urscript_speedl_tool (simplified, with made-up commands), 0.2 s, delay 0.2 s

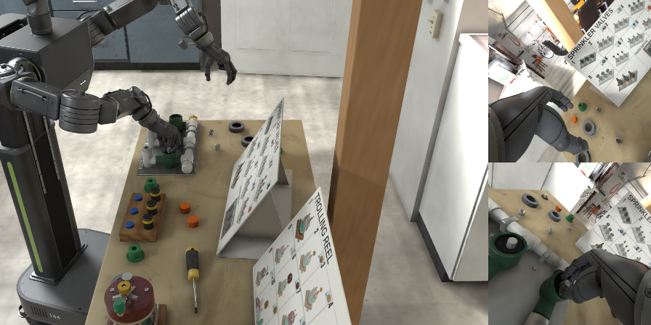R -238 926 1433, 0 100 0, 100 0 -3, 8, tips 12 28 105, 20 49 106, 5 49 105, -9 36 47, -18 35 42. L -75 734 1542, 0 100 0, -96 0 28, 57, tips 13 -3 105, 20 -71 105, 5 -75 105, -9 -34 55, -18 -32 50. Base. Camera 995, 0 56 83, 100 -1 0

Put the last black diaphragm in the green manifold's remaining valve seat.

right: speedl(in_tool([-0.005, -0.002, -0.057, 0.01, 0.00, -0.04]), a=5)
right: rq_move(170)
right: set_thumb([0.000, -0.018, 0.000])
right: set_index([0.000, 0.023, 0.000])
right: set_middle([0.000, 0.020, 0.000])
right: set_ring([0.000, -0.005, 0.011])
right: set_little([0.005, -0.015, 0.011])
left: speedl(in_tool([-0.155, -0.117, 0.147, 0.04, 0.00, -0.03]), a=5)
left: rq_move(149)
left: set_thumb([0.000, 0.004, 0.000])
left: set_index([0.000, 0.000, 0.001])
left: set_middle([0.000, 0.004, 0.000])
left: set_ring([0.000, 0.000, 0.000])
left: set_little([0.000, 0.000, 0.000])
set_base([0.000, 0.000, 0.00])
